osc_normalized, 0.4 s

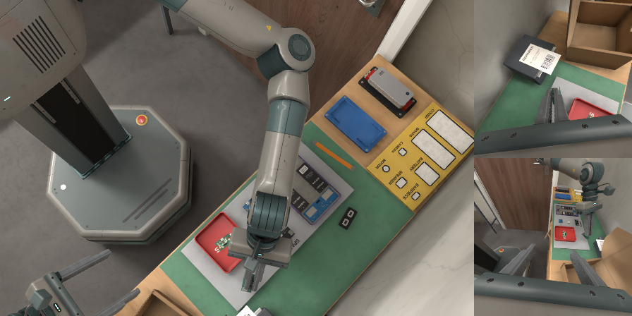R 487 -151 201, 5 74 -67, 100 -8 0, 90. L 689 40 67, 27 -42 -87, -83 -55 0, 6. Base. Camera 693 -11 1179, -21 21 -96, 70 72 0

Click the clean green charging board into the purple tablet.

[0.000, 0.000, 0.000, 0.000, 0.000, 0.000, -0.41, -0.007, 0.037, -0.001, 0.002, 0.005, 0.448, 1.00, 0.000, 0.000, 0.000]
